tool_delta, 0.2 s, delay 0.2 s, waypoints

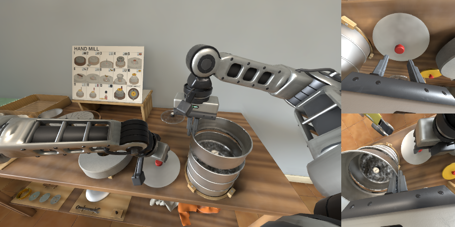R 67 254 272, 0 100 0, -97 0 25, 2. L -48 375 273, 16 90 41, -93 0 37, 52. Base. Camera 453, 0 56 83, 100 0 0

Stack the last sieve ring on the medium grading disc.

R505497504500500500498 L500500500499500499500 B500500501
